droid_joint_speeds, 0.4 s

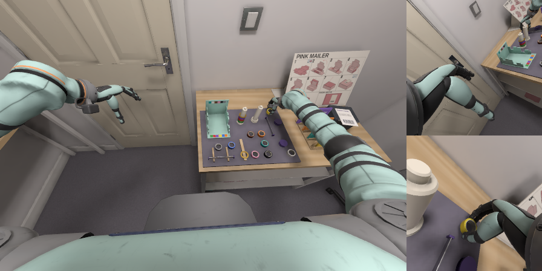R joints 42 45 -33 53 60 -52 34, 614 -428 848, 0 0 -100, 98 -18 0, 32, tips 13 17 105, 20 61 105, 5 62 105. L joints 36 77 -22 130 91 -74 61, 425 220 1098, 3 -19 -98, -93 36 -10, 81, tips 13 10 103, 18 -89 104, 3 -90 105. Torso joints 318. Base. Camera 94 -4 1434, 53 -3 -85, -6 -100 0

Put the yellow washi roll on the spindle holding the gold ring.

[0.02, 0.29, 0.05, 0.77, 0.15, -0.68, 0.63, 0.79, 0.001, 0.006, -0.003, -0.002, -0.008, -0.003, 0.000, -0.005, -0.003, 0.01, 0.00, 0.00, 0.00, 0.01, 0.00, 0.00, 0.00, 0.000, 0.000, 0.000, 0.000, 0.000, 0.000, 0.000, 0.000, 0.000, -0.002, 0.000, 0.000, 0.000]
